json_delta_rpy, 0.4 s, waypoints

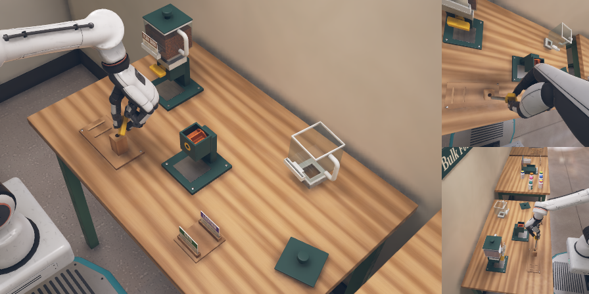R 456 35 168, -42 14 -90, 74 -52 -43, 0, tips 21 52 176, 24 82 178, 9 63 89, -14 60 80, -31 60 72. Base. Camera 14 -848 1169, 44 49 -75, 76 -65 1

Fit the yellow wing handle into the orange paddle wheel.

{"arm": {"position": {"x": -1.9, "y": -30.9, "z": -13.8}, "rotation": {"roll": 18.5, "pitch": 8.9, "yaw": -19.2}, "thumb": {"thumb_x": 2.0, "thumb_y": 16.8, "thumb_z": -5.4}, "index": {"index_x": 2.1, "index_y": -16.5, "index_z": -5.9}, "middle": {"middle_x": 0.0, "middle_y": 0.0, "middle_z": -0.2}, "ring": {"ring_x": -0.3, "ring_y": 0.3, "ring_z": -0.2}, "little": {"little_x": 0.6, "little_y": 0.0, "little_z": -0.2}}, "base": {"forward": 0.0, "left": -0.1, "turn_left": 0.0}}
